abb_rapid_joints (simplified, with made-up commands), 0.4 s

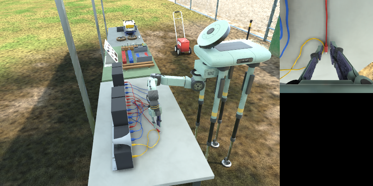R joints 15 97 -79 96 103 -94 -29, 646 316 869, -6 13 -99, -93 -38 0, 23. Torso joints 572. Base. Camera 831 1345 1808, -7 -85 -53, -99 12 -7
MoveAbsJ [15.3,97.1,-78.5,96.3,102.6,-93.6,-29.2], v10, fine, tool0;
g_MoveTo 22.9;
Set_torso [571.7];
Set_base [0.0,0.0,0.0];

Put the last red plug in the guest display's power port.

MoveAbsJ [16.2,98.2,-82.7,97.8,100.0,-94.6,-29.5], v100, fine, tool0;
